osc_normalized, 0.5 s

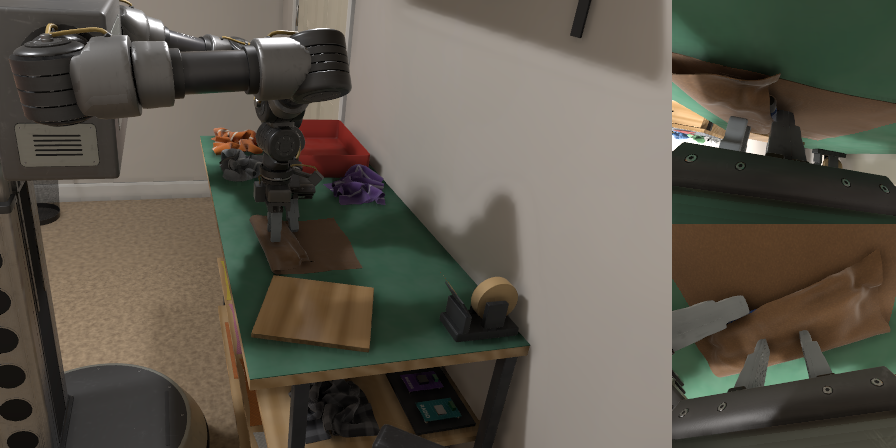R 429 -34 29, 0 0 -100, -3 -100 0, 39. L 482 8 17, -1 -71 -71, 100 -2 0, 0. Base. Camera 212 -1134 608, 28 85 -44, 96 -27 8

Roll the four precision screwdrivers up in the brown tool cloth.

[-0.056, -0.001, 0.000, 0.000, 0.000, 0.000, 0.29, -0.064, -0.003, -0.002, 0.000, 0.000, 0.000, 1.00, 0.000, 0.000, 0.000]
